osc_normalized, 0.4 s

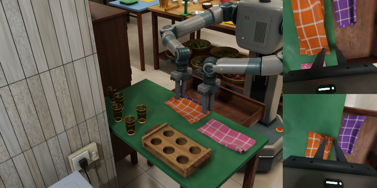R 666 -108 770, 5 -1 -100, -100 0 -5, 34. L 664 88 770, 0 0 -100, -100 0 0, 40. Base. Camera 1695 837 1648, -53 -67 -52, -76 65 -7

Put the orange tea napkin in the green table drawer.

[0.002, -0.001, -0.009, 0.000, 0.000, 0.000, 0.47, 0.001, 0.001, -0.011, 0.000, 0.000, 0.000, 0.38, 0.000, 0.000, 0.000]
